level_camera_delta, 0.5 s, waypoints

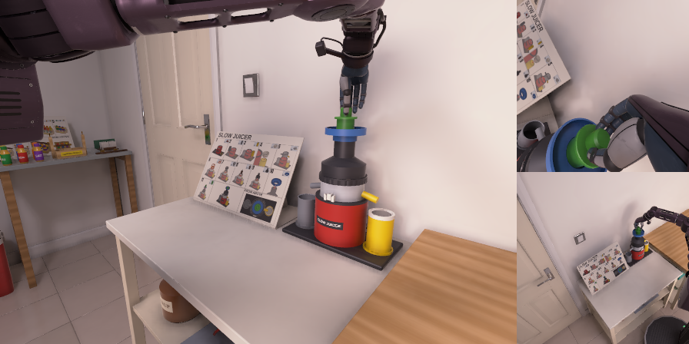R 217 14 682, 0 100 1, 24 -1 97, 21, tips 13 22 104, 18 56 105, 3 56 105, -10 50 102, -24 52 92. Base. Camera 367, 0 24 97, 100 2 0

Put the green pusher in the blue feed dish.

R501513499500500500485t501514495i499490497m501495498r500500500 B500500500
